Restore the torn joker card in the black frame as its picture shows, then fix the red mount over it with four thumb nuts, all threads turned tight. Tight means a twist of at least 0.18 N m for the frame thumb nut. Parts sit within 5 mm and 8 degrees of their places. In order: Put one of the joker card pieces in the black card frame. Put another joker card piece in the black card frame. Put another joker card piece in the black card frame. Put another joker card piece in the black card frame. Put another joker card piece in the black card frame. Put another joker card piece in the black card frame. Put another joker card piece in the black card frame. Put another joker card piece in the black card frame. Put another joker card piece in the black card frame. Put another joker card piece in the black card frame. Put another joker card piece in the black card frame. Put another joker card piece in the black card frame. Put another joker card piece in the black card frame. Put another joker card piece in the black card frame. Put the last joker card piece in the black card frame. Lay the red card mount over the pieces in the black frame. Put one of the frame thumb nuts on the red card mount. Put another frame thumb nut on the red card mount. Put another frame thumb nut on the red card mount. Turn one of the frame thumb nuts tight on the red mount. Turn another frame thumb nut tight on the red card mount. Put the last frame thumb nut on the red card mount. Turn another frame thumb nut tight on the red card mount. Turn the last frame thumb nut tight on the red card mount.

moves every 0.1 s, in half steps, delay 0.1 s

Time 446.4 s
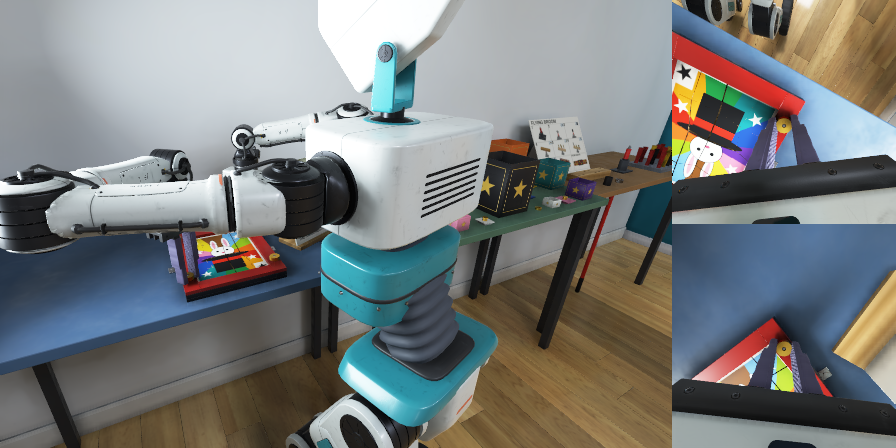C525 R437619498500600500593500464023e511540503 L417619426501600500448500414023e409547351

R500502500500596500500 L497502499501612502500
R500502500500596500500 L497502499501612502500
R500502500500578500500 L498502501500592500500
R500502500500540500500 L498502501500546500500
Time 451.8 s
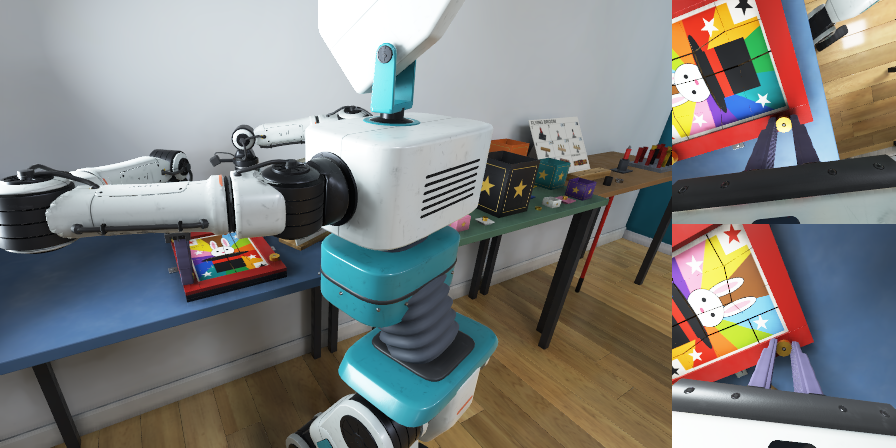C525 R437619498500600500515500599023e512543504 L417620426500600500527500404023e409547351

R500500500500606500500 L502500499500568500500e501494502
R500500500500606500500 L502500499500568500500
R500502500500606500500 L502500499500570500500
R500502500500606500500 L501500497500570500500
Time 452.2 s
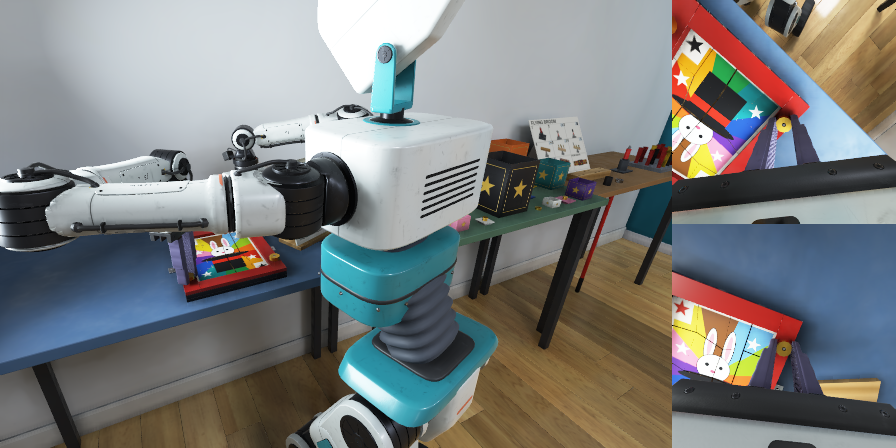C525 R437619498500600500581500558023e512542503 L417620426500600500475500403023e409546351

R500502500500606500500 L501500497500568500500
R500502500500594500500 L501500497500564500500
R500502500500570500500 L501500497500556500500
R500500500500554500500 L501500497500550500500
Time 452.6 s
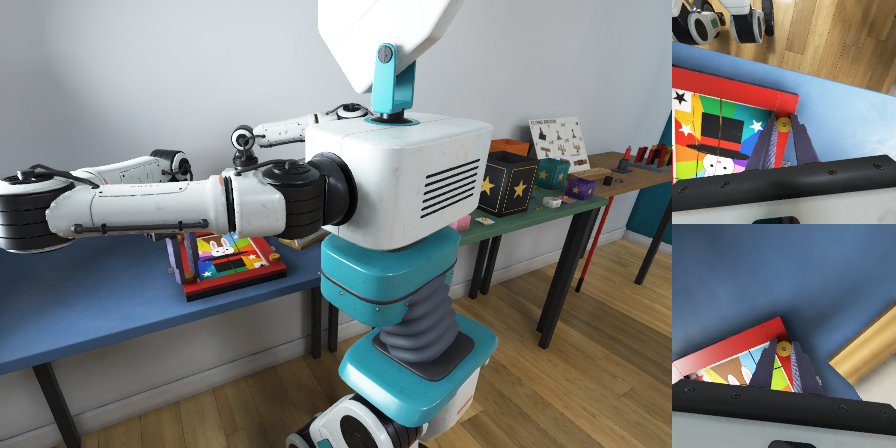C525 R437620498500600500599500489023e511541503 L417620426500600500432500426024e409547351

R500500500500548500500 L501500497498548501500e500494500
R500500500500536500500 L501500497498538501500
R500500500500518500500 L499500498500520500500
L499500498500508500500
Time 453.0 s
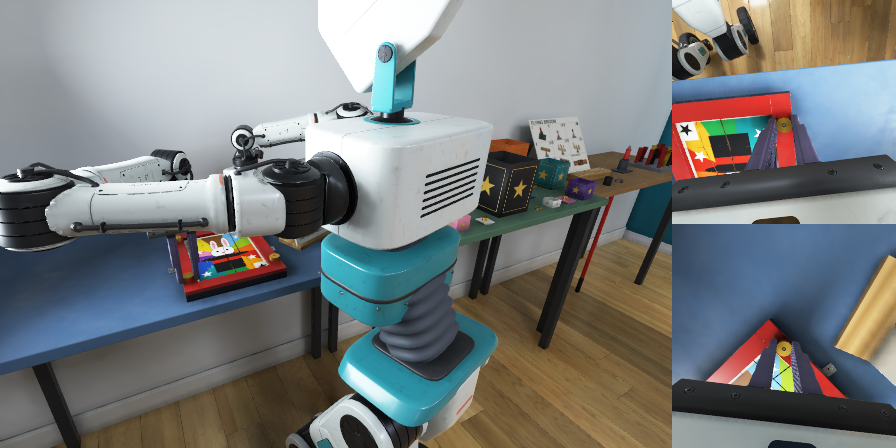C525 R437620498500600500592500460023e511540502 L417620426500600500414500449024e409546351

hold
hold
R500500500500500500510
hold
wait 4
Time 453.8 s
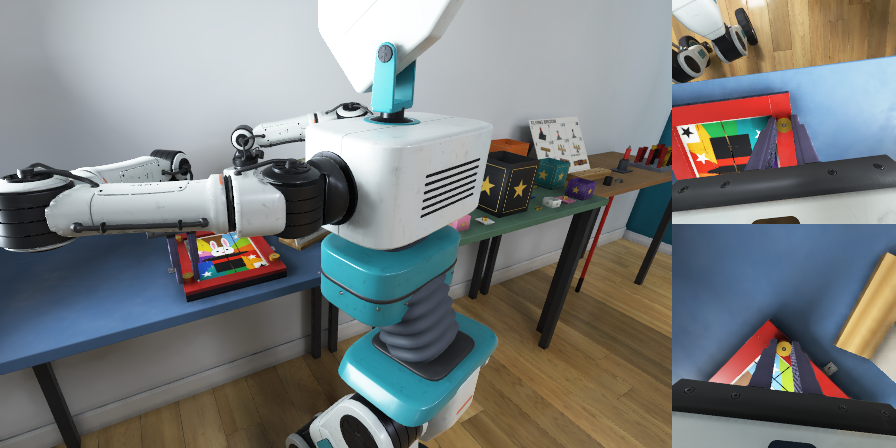C525 R437620498500600500591500459023e511540502 L417620426500600500414500450024e409546351

hold
hold
R500500500500480500500
R500500500500438500500
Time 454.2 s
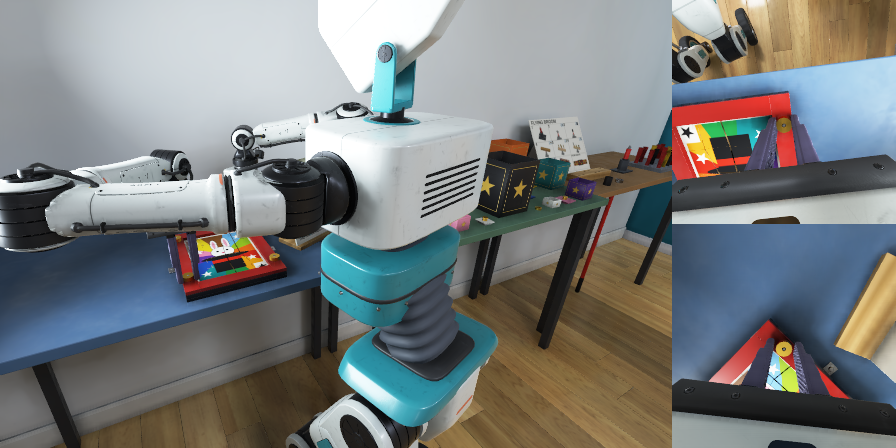C525 R437620498500600500592500461033e511540502 L417620426500600500413500450024e409546351

R500500500500408500500
R500500500500398500500
R500502500500416500479
R502502499500456500500
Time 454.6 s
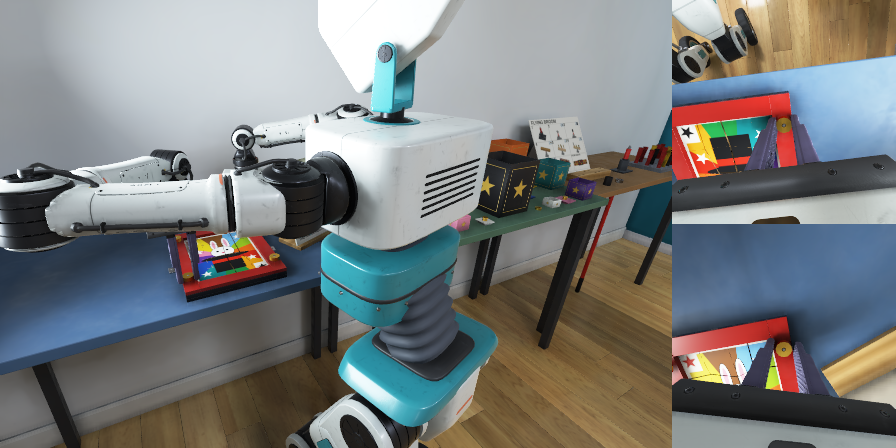C525 R437620498500600500597500525033e512541503 L417620426500600500413500450024e409546351

R500500500
hold
hold
hold
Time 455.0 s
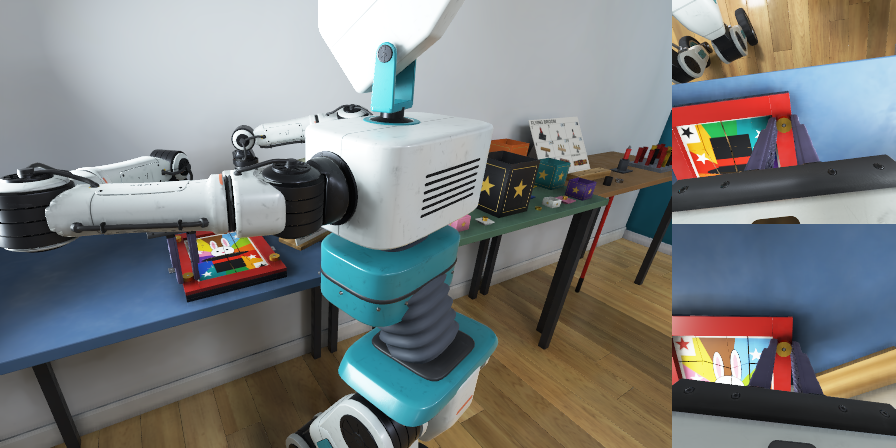C525 R437620498500600500593500536023e512542503 L417620426500600500413500450024e409546351

R500500500500514500500
R500500500500542500500
R500500500500562500500
R500500500500568500500
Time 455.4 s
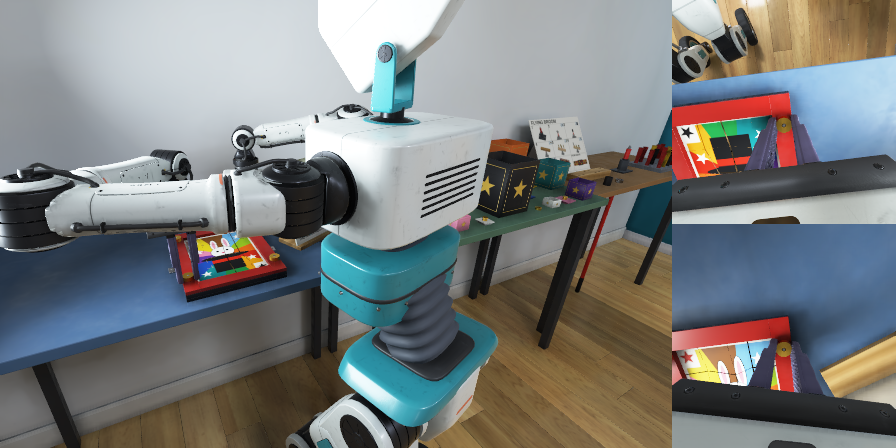C525 R437620498500600500599500516023e512541503 L417620426500600500413500450024e409546351

R500500500500564500500
R500500500500556500500
R500500500500550500500
R500500500500548500500
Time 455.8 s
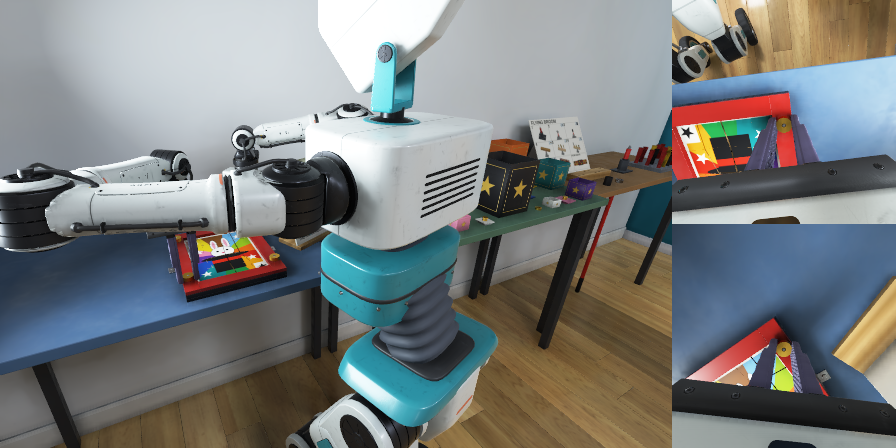C525 R437620498500600500596500472023e511541503 L417620426500600500413500450024e409546351

R500500500500540500500
R500500500500522500500
hold
hold
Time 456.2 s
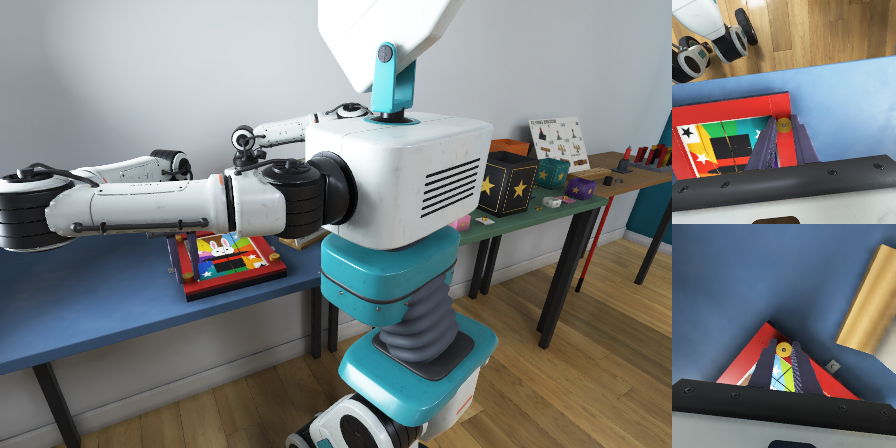C525 R437620498500600500588500452024e511540503 L417620426500600500413500450024e409546351

L499500498498510501500
L499500498498518501500
L499500498500522500500
L499500498500522500500
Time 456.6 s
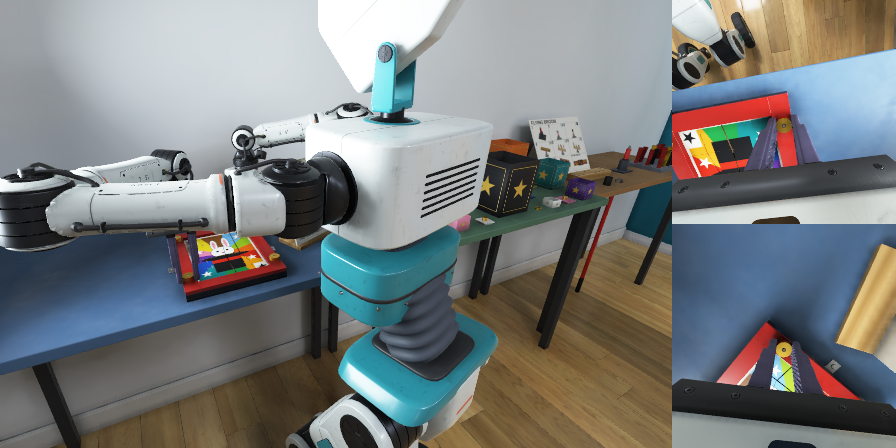C525 R437620498500600501588500452024e511540503 L417620426500600500410500457024e409546351

L499500498500516500500
hold
L498500501
hold
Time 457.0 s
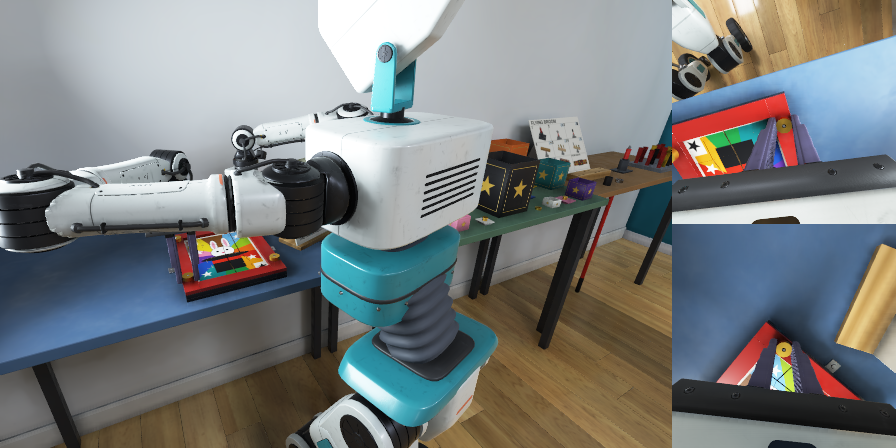C525 R437620498500600501588500452024e511540503 L417620426500600500407500464025e409546351

R499500498500502500510 L498500501500502500510
hold
hold
hold
hold
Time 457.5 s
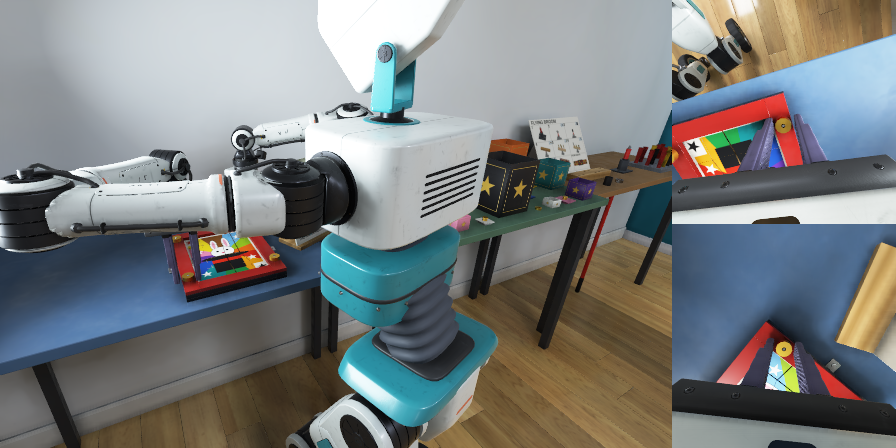C525 R437620498500600500587500451034e511540503 L417620426500600500406500465035e409546351

hold
R500486500 L500482500
R500470500500500500523e501478497 L500460496500500500523
R501448502 L492436477
R502436499 L482420457
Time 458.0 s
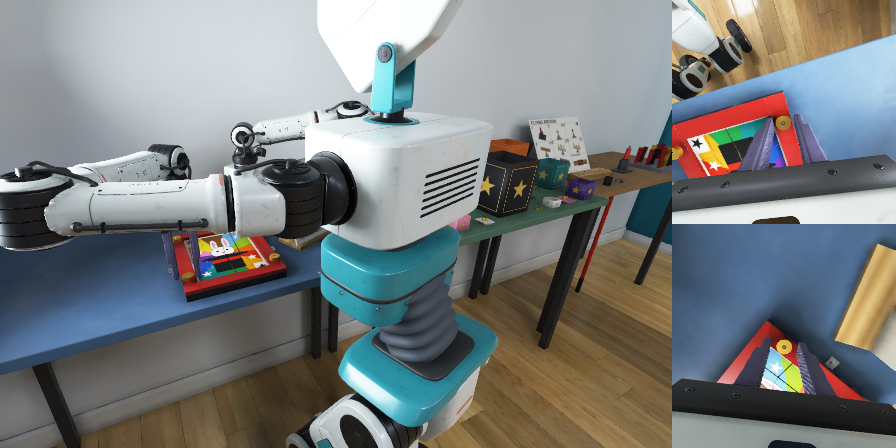C525 R437617498500600500587500451055e512538502 L417615425500600500406500465035e410545351

R502444499 L474418439
R500464500 L471430429
R498482501 L476450442
L483470462
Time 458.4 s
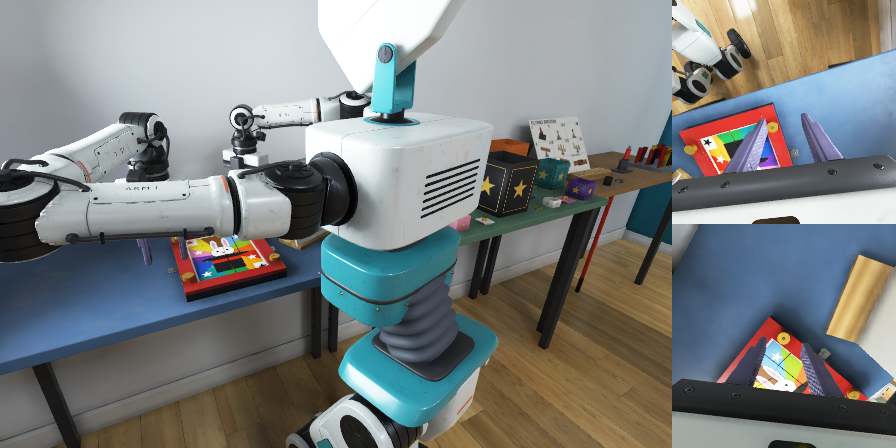C525 R437605498500600501587501451057e512532502 L412599413500600501406500465058e414543339

L492486482
R501502502
hold
hold
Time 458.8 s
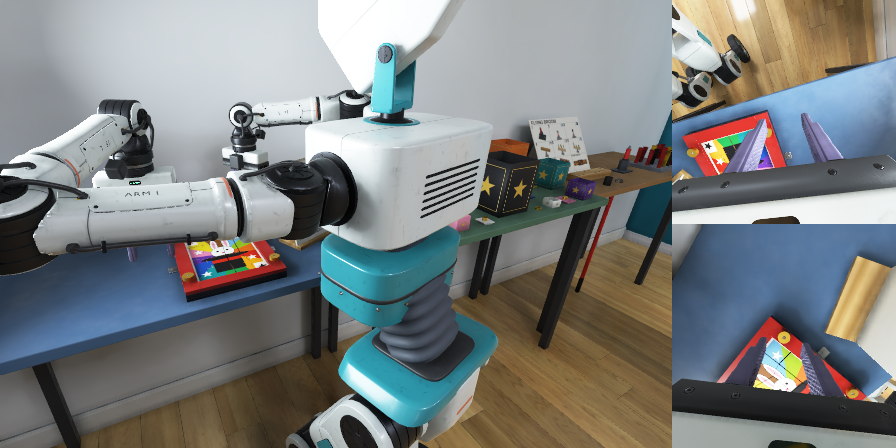C525 R437605498500600500587500451057e512532502 L410594408500600500406501465058e416543335

R503488505
R507472512
R511452524
R515436531
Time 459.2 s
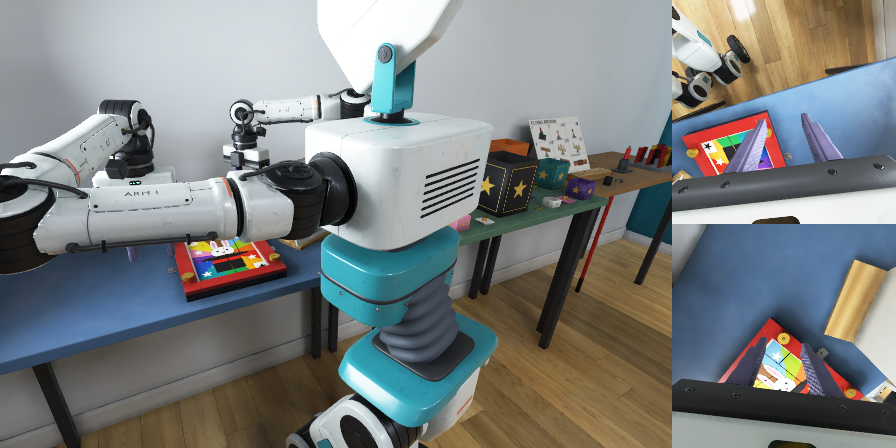C525 R438602499500600501587500451057e513531502 L410595408500600500406500465058e416543335

R519428533
R519428533
R517428534
R515432531
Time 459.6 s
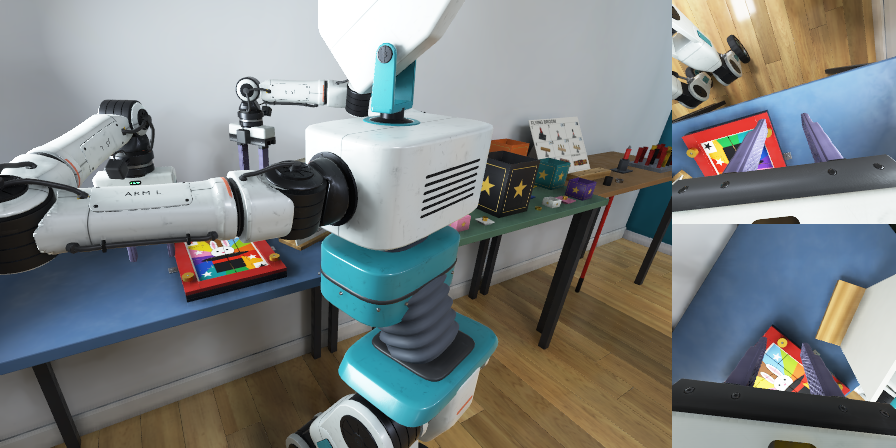C525 R442587506500600500587501451057e517524504 L410595408500600500406500465058e416543335

R514448524
R510466517
R505482509
hold
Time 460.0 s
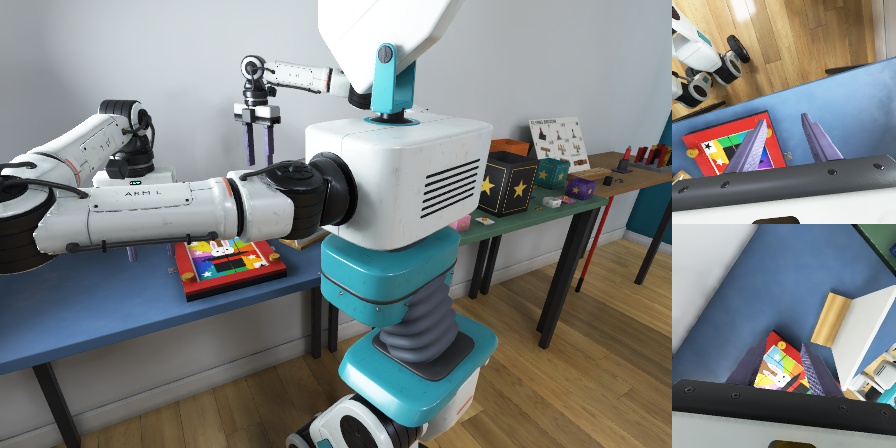C525 R445575512500600500587501451057e519519503 L410595408500600500406500465058e416543335

hold
hold
hold
hold
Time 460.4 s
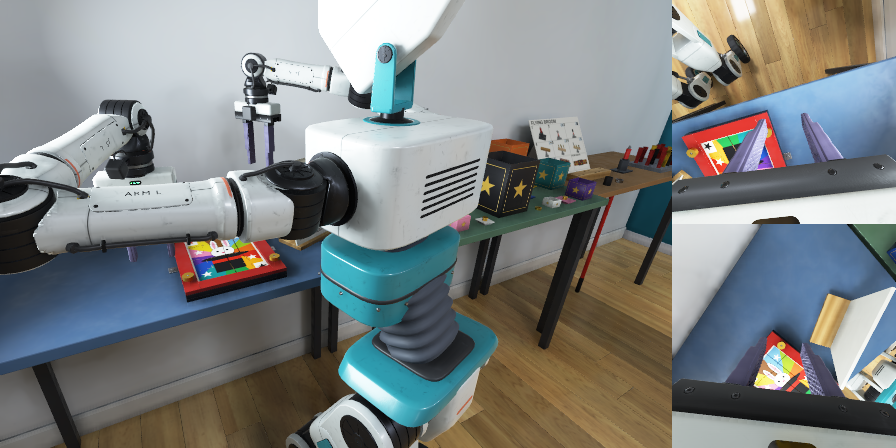C525 R445575512500600500587500451057e519519503 L410595408500600500406500465058e416543335

hold
hold
hold
hold
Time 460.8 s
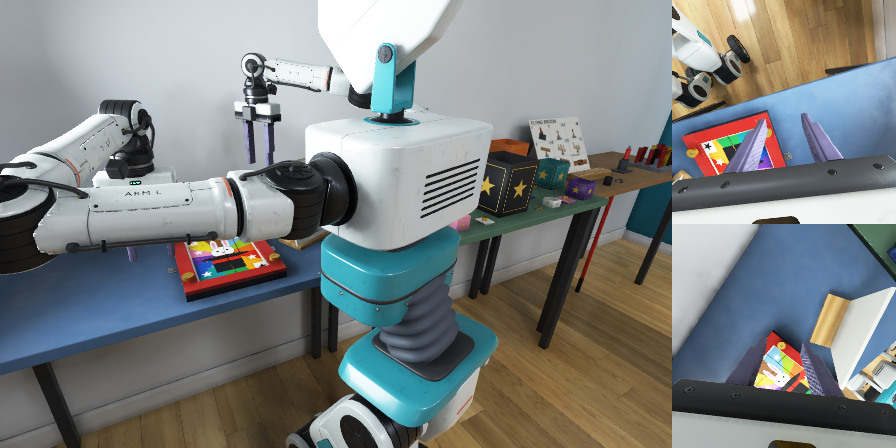C525 R445575512500600500587500451057e519519503 L410595408500600500406500465058e416543335

done
